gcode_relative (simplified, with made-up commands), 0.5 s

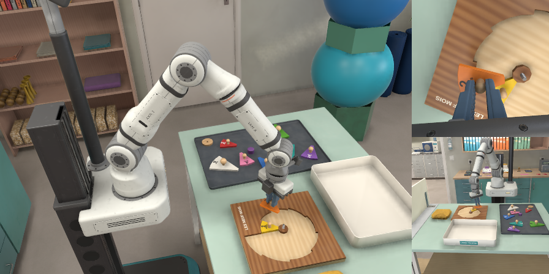R 513 -171 96, -4 8 -100, 48 -87 -9, 13. Base. Camera 200 -983 1005, 10 80 -59, 98 -18 -6

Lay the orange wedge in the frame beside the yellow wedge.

G91 G1 X-2.6 Y-12.0 Z-23.5 A0.0 B0.0 C0.0 S3.5
